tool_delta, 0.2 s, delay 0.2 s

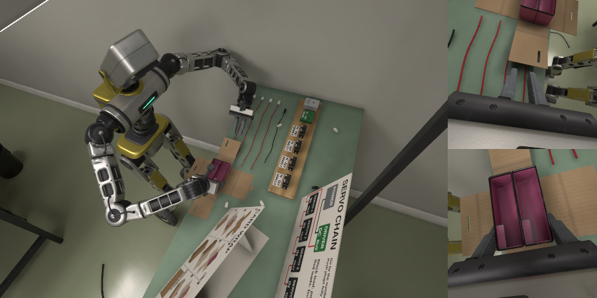R -116 992 512, 26 78 57, 92 -1 -40, 83. L -3 958 747, -26 76 -59, -92 0 40, 21. Base. Camera 1015, -6 83 56, 100 7 0

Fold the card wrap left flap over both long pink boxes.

R496500505500500500496 L500500500500500500479 B500500500
